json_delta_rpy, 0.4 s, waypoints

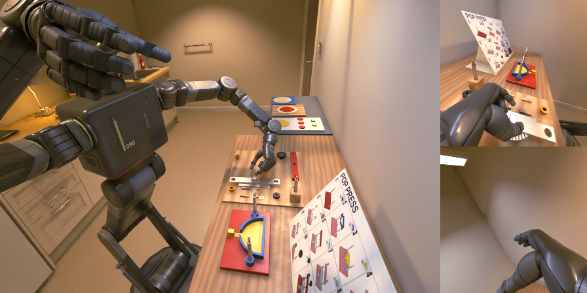R 491 -271 685, 85 35 -39, 45 -88 19, 96, tips 15 -12 123, 21 106 124, 4 106 125, -13 107 122, -28 104 102. L 359 329 83, -47 -53 -71, -74 67 0, 23, tips 15 -20 124, 15 -73 125, 6 -43 74, -10 -40 66, -22 -39 60. Base. Camera 693 -460 716, -47 73 -50, 87 49 -10

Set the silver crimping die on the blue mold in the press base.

{"right": {"position": {"x": 0.3, "y": -0.1, "z": -0.1}}, "left": {"position": {"x": 2.9, "y": -4.0, "z": -40.4}, "rotation": {"roll": 0.4, "pitch": 0.3, "yaw": -0.5}, "thumb": {"thumb_x": 0.2, "thumb_y": 0.4, "thumb_z": 0.0}, "middle": {"middle_x": 0.0, "middle_y": 0.0, "middle_z": -0.7}, "ring": {"ring_x": -0.1, "ring_y": 0.0, "ring_z": -0.2}, "little": {"little_x": 0.4, "little_y": -0.5, "little_z": -0.4}}, "base": {"forward": 0.0, "left": -0.1, "turn_left": 0.0}}
